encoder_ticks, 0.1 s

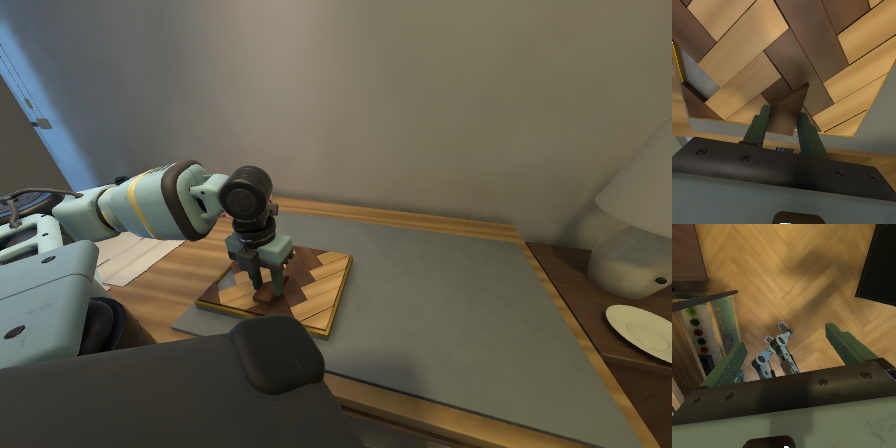R joints 140 96 -86 139 -73 108 -100, 286 -401 148, 1 -1 -100, -57 -82 0, 110. L joints 124 110 -87 140 95 -96 67, 263 443 76, 0 -1 -100, 59 -81 1, 38. Torso joints 383. Base. Head 55 32. Camera 174 74 447, 49 69 -53, 82 -57 0
3646,3144,1066,3631,1220,3275,913,110,3456,3295,1061,3645,3132,957,2810,38,383,0,0,2048,2675,2413

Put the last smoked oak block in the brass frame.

3645,3144,1065,3631,1219,3275,913,110,3455,3397,1065,3605,3118,946,2906,28,383,0,0,2048,2673,2413
